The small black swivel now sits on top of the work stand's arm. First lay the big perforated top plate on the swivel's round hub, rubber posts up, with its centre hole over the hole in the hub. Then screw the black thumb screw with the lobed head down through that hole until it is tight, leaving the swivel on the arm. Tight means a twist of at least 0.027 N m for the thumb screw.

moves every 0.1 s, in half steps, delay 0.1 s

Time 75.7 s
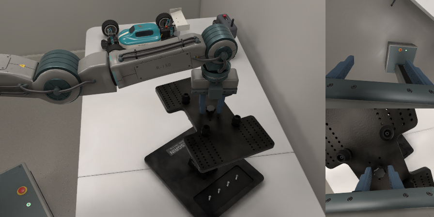C547 R531666397501600500599499511035e441622383 L328633552500600500558500419110e258524532

R495498499500350500500
R495498499500350500500
R495498499498350501500
R495496499497348499500
R496496500497348499500
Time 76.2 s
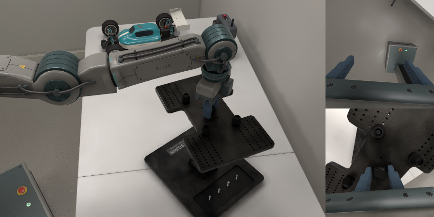C547 R531667397501600500541499591035e441623383 L328633552500600500558500419110e258524532

R496496500498350501500
R497498499498350501500
R496496498498350501500
R495496499499350498500
R495496499499350498500
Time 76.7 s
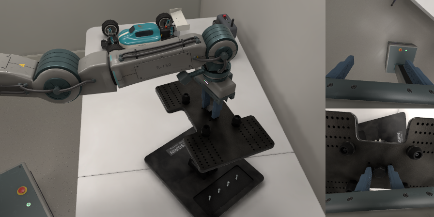C547 R531666397501600500441500581035e441622383 L328633552500600500558500419110e258524532

R495498499497350499500
R496498498497350499500
R496498500498350501500
R496496500498350501500
R496496500498350501500
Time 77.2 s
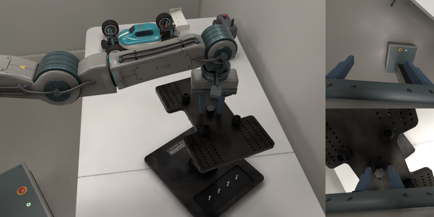C547 R531667397501600500401501490035e441623383 L328633552500600500558500419110e258524532

R497496499499348498500
R496496498499348498497
R496496498499350498500
R495496499497358499500
R495498499498394501500
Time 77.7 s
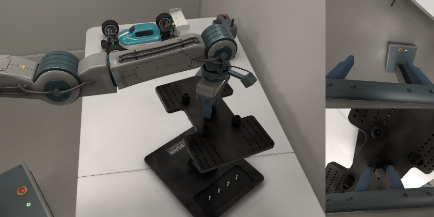C547 R531666397501600500459501409035e441623383 L328633552500600500558500419110e258524532

R496498500498444501497
R496498500500520500500
R496496500502582499497
R496496498502626499500
R496496498502642499497
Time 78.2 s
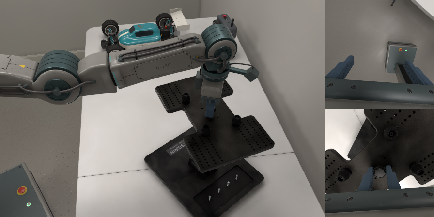C547 R531667397501600500467500406026e441622383 L328633552500600500558500419110e258524532

R496496498502648499500
R495496499502650499500
R495496499502650499500
R496496498502650499500
R496496498502650499500
